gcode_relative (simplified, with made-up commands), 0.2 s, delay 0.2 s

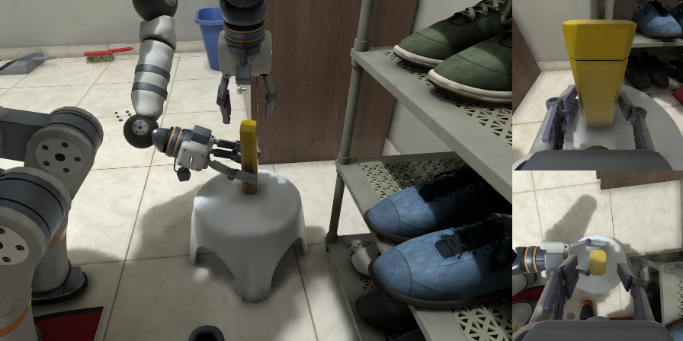R 450 169 357, 2 26 -97, 99 -12 -1, 66. L 451 178 222, 92 -12 -37, -12 -99 1, 66. Camera 408 -433 636, 8 82 -57, 99 -10 -1

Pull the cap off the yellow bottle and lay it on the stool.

T1 G91 G1 X0.6 Y2.3 Z-9.7 A0.0 B0.0 C0.0 S51.7
T2 G91 G1 X0.1 Y-0.1 Z0.0 A0.0 B0.0 C0.0 S39.9
